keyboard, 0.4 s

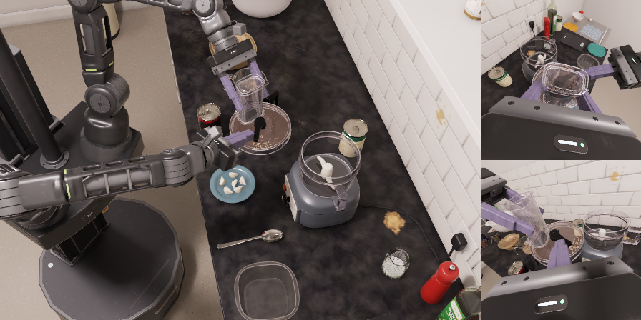R 8 1031 811, 63 42 65, 72 0 -69, 0. L 19 991 899, 42 68 -61, -83 2 -55, 68. Camera 1325, -1 81 58, 100 1 0

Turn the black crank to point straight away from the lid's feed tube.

R> d27 s1 i4 q8 l3 L> x10
